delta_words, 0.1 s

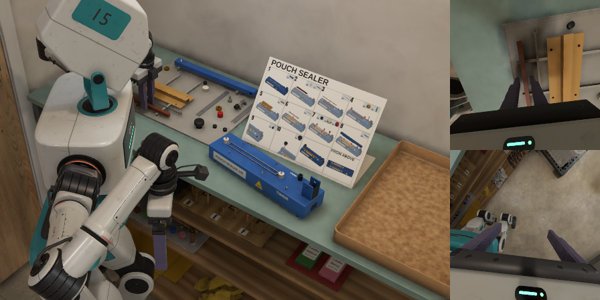R -105 985 881, 0 100 0, 0 0 -100, 128. L -243 1217 1749, 0 100 0, 57 0 82, 28. Base. Camera 1250, 2 63 77, 100 -3 0

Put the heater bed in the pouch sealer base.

L right 0 close 18 B500500500
